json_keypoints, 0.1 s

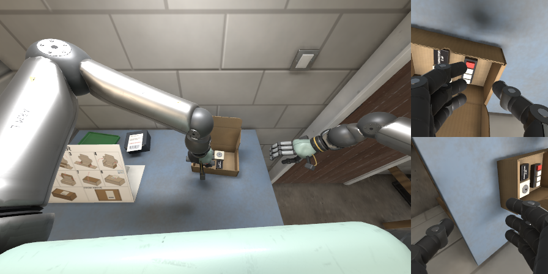R 420 -358 154, 15 51 -85, 23 81 53, 65, tips 0 -42 145, 23 41 147, 0 41 147, -23 41 146. L 421 -2 159, 24 -2 -97, 2 100 -1, 31, tips 0 26 145, 23 -24 147, 0 -24 147, -23 -24 147. Base. Head -3 52. Camera 128 -7 706, 61 -3 -79, -5 -100 0
{"right": {"points": [401.5, -419.4, 255.9, 409.6, -392.8, 131.6, 429.6, -323.5, 177.0], "thumb": [0.0, -42.1, 145.2], "index": [23.0, 40.7, 146.5], "middle": [0.0, 40.8, 146.5], "ring": [-23.0, 40.8, 146.5]}, "left": {"points": [392.3, 0.1, 275.5, 421.6, 23.6, 158.7, 420.8, -27.8, 159.5], "thumb": [0.0, 25.5, 145.0], "index": [23.0, -24.2, 146.8], "middle": [0.0, -23.7, 146.5], "ring": [-23.0, -23.5, 146.5]}, "base": [0.0, 0.0, 0.000], "head": [-0.054, 0.906]}

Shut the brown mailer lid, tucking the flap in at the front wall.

{"right": {"points": [401.9, -419.3, 255.7, 409.9, -393.2, 131.2, 430.1, -323.1, 177.0], "thumb": [0.0, -43.1, 145.2], "index": [23.0, 41.1, 146.5], "middle": [0.0, 41.2, 146.6], "ring": [-23.0, 41.2, 146.5]}, "left": {"points": [392.8, -0.1, 275.2, 422.2, 23.4, 158.4, 421.3, -27.9, 159.2], "thumb": [0.0, 25.6, 145.1], "index": [23.0, -24.1, 146.8], "middle": [0.0, -23.5, 146.6], "ring": [-23.0, -23.4, 146.6]}, "base": [-13.0, -18.2, 0.098], "head": [-0.057, 0.904]}
